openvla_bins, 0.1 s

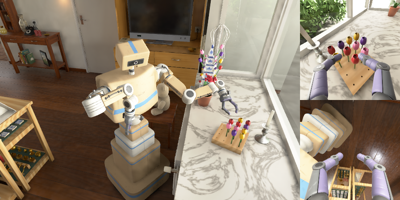R -136 191 1273, -11 78 62, -18 60 -78, 36, tips 0 -27 146, 0 26 147. L 595 88 1450, 27 85 -44, -96 19 -22, 42, tips 0 29 145, 0 -29 146. Base. Camera 1110, -2 -83 -56

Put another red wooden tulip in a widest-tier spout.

128 128 128 128 128 128 72 128 128 128 128 128 128 125 132 128 128 130 129 86 128 128 128 128 128 128 128 128 128
